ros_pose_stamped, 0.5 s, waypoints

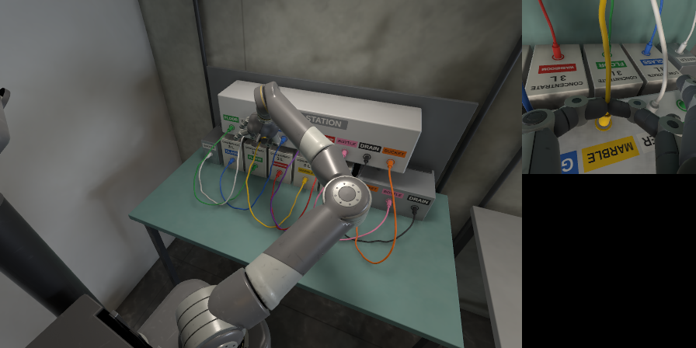R 702 253 1057, 37 34 -87, -18 94 29, 0, tips 0 -13 159, 30 95 176, 0 7 161, -30 95 177. Base. Camera -73 -213 1648, 65 40 -65, 50 -86 -2
pose: {position: {x: 0.7018, y: 0.2534, z: 1.0571}, orientation: {x: -0.061, y: 0.964, z: 0.165, w: 0.200}}
gripper: {position: 0.0000}
thumb: {thumb_x: 0.0000, thumb_y: -0.0135, thumb_z: 0.1586}
index: {index_x: 0.0303, index_y: 0.0949, index_z: 0.1765}
middle: {middle_x: 0.0000, middle_y: 0.0066, middle_z: 0.1613}
ring: {ring_x: -0.0303, ring_y: 0.0950, ring_z: 0.1765}
base: {forward: 0.0000, left: 0.0000, turn_left: 0.000}

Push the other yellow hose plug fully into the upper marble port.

pose: {position: {x: 0.7251, y: 0.2507, z: 1.0550}, orientation: {x: -0.061, y: 0.963, z: 0.165, w: 0.203}}
thumb: {thumb_x: 0.0000, thumb_y: 0.0046, thumb_z: 0.1463}
index: {index_x: 0.0303, index_y: 0.0959, index_z: 0.1755}
middle: {middle_x: 0.0000, middle_y: -0.0223, middle_z: 0.1390}
ring: {ring_x: -0.0303, ring_y: 0.0959, ring_z: 0.1755}
base: {forward: -0.0004, left: 0.0000, turn_left: 0.001}
